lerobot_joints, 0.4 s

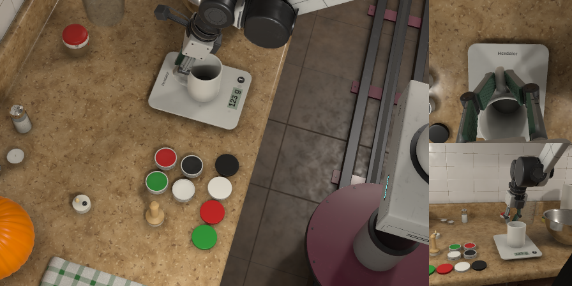R joints -1 22 131 3 72 170, 690 21 100, 30 5 -95, 18 -98 1, 14. Torso joints 331. Camera 460 773 1236, 8 -46 -89, -96 -28 6
{"j1.pos": -0.8, "j2.pos": 22.5, "j3.pos": 130.6, "j4.pos": 2.8, "j5.pos": 72.2, "j6.pos": 170.0, "grip.pos": 11, "t1.pos": 331.3}

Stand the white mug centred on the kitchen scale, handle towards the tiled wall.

{"j1.pos": -0.6, "j2.pos": 22.5, "j3.pos": 130.6, "j4.pos": 3.4, "j5.pos": 72.2, "j6.pos": 169.8, "grip.pos": 26, "t1.pos": 331.3}
